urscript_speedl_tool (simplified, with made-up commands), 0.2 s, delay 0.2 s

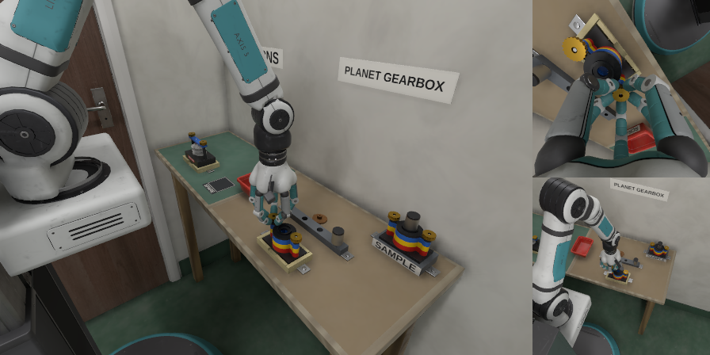R 7 429 555, 0 100 0, -52 0 86, 21, tips 0 -19 145, 18 -6 145, 11 15 145, -11 14 145, -18 -6 145. Base. Camera 511, -1 50 86, 100 2 0

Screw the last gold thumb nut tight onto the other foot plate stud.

speedl(in_tool([-0.001, -0.001, -0.004, 0.00, 0.01, 1.91]), a=5)
rq_move(245)
set_thumb([0.000, 0.000, 0.000])
set_index([0.000, 0.000, 0.000])
set_middle([0.000, 0.000, 0.000])
set_ring([0.000, 0.000, 0.000])
set_little([0.000, 0.000, 0.000])
set_base([0.000, 0.000, 0.00])
